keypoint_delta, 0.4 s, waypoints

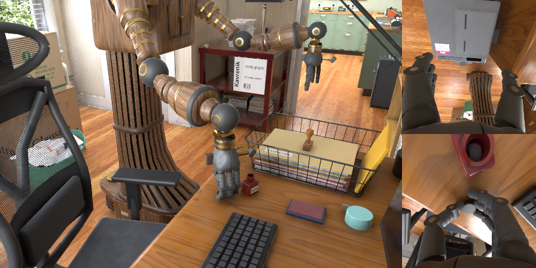R 69 552 797, 1 100 -3, 36 -3 -93, 18, tips 0 -18 144, 23 6 146, 0 17 146, -23 14 146. L 502 404 1440, 0 100 0, -45 0 -89, 126, tips 0 76 145, 23 -74 147, 0 -74 147, -23 -74 147. Camera 572, 0 42 91, 100 0 0

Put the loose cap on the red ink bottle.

R504454500504500486498500516t500503499i500500500m500498499r500497499 L500500500
